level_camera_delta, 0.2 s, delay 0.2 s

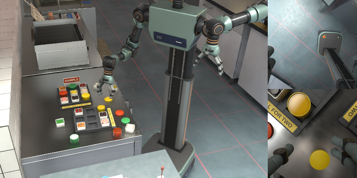R -171 1144 1679, -13 97 -20, -86 -1 51, 65, tips 0 -42 146, 12 40 147, -12 40 146. L 413 784 1420, 0 100 0, -84 0 53, 126, tips 0 75 145, 12 -74 147, -12 -74 147. Base. Camera 1226, 1 55 84, 100 -2 0

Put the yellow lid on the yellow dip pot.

R513516551521500487501t500499500i500500500m500500500 L500500500 B500500500
